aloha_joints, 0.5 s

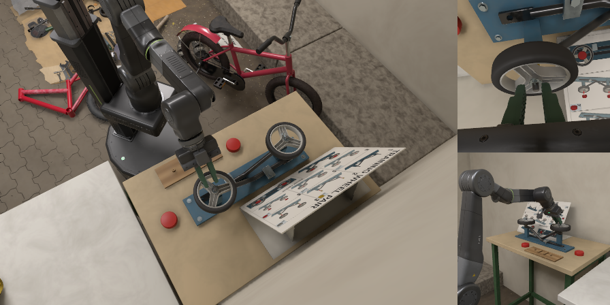R joints 29 22 70 -8 48 14, 557 -378 168, 51 -40 -76, 64 77 2, 20. Torso joints 242. Camera 688 -628 964, -13 40 -91, 93 36 3
[0.510, 0.383, 1.222, -0.138, 0.833, 0.249, 0.18, 0.242]

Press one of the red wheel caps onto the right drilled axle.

[0.612, 0.403, 1.155, 0.001, 0.958, 0.858, 0.62, 0.242]
